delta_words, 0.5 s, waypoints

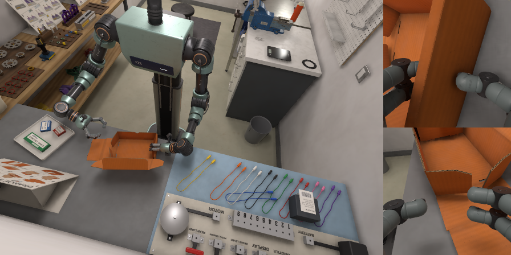R -411 975 595, 85 47 -23, -26 0 -96, 40, tips 0 -29 130, 12 28 130, -12 28 130. L -113 1026 526, -71 65 27, 70 68 22, 21, tips 0 17 126, 12 -20 131, -12 -22 131. Base. Camera 1914, 8 83 56, 99 -10 0

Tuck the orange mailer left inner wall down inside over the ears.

R right 0 tipaway 0 close 1t500500500i500500500m500500500 L right 7 near 26 cw 16 close 14t500499500i500505498m500502499 B500500500
